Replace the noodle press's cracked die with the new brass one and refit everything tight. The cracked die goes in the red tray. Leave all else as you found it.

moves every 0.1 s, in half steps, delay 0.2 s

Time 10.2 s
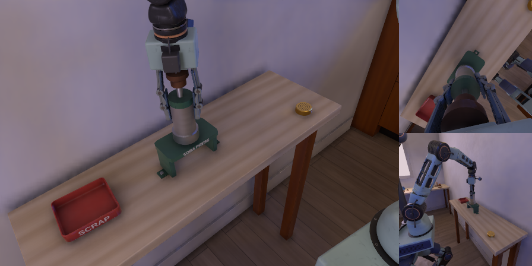C542 R483608391500600500600500506053e563520358

R499506497499432497500
R499504497499462497500
R499502497499486497514
hold
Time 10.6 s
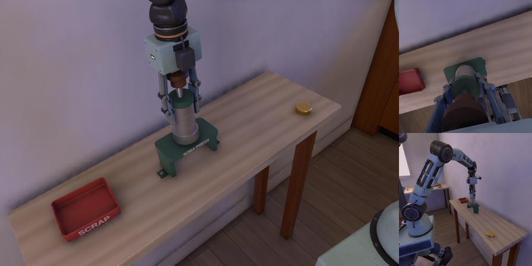C542 R483608391499600500580500560053e565522362

hold
hold
R502500501500506500500
R502500501500530500500
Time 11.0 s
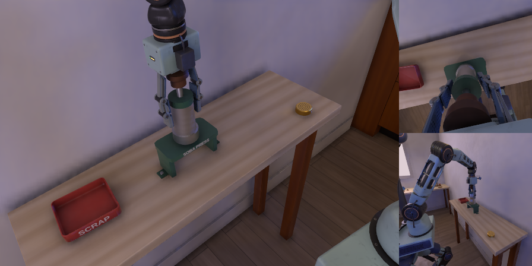C542 R483608390500600500578500563068e564522362

R500498500502560501500
R498498499502586501500
R500500500500602500500
R501500503500606500500
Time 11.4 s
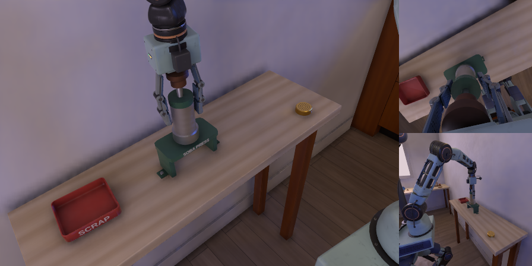C542 R483608390500600500594500535067e564521360

R500500500500608500500
R500500500500608500500
R500500500502608501500
R500498500502610501500
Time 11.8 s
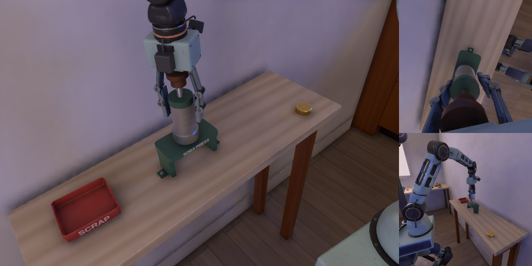C542 R483608390500600500590500456067e562520356

R501500498500610500500
R500502500500608500500
R500500500500610500500
R500498500500610500500
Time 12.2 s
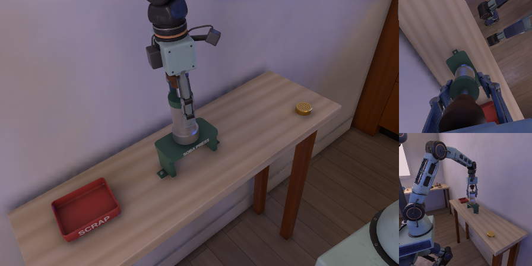C542 R483609390500600500528500404067e560518351

R500500500500608500500
R500500500500608500500
R500500500500610500500
R500500500502608501500
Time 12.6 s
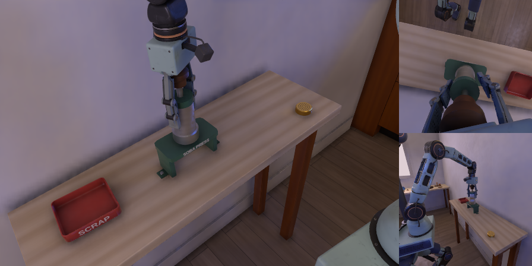C542 R483608390500600500448500415068e558518348

R500500500502608501500
R500500500500610500500
R500500500500608500500
R500500500500608500500
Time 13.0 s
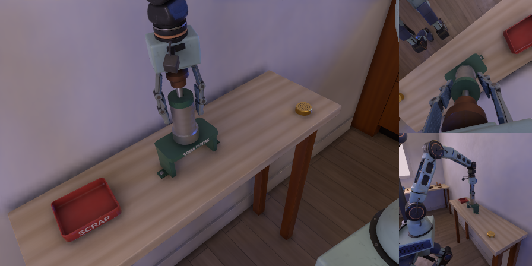C542 R483608390500600500402500481067e556517345

R500500500500610500500
R499500502500608500500
R500500500500608500500
R500500500502608501500
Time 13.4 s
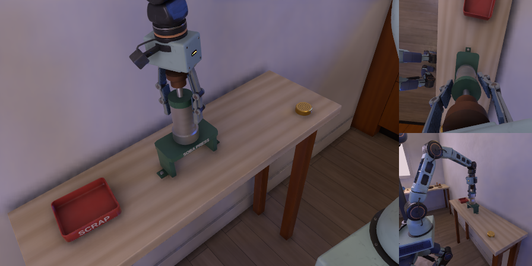C542 R483608390500600500420500560067e554517342

R498500499502610501500
R500500500500608500500
R500500500500606500500
R500500500500588500500
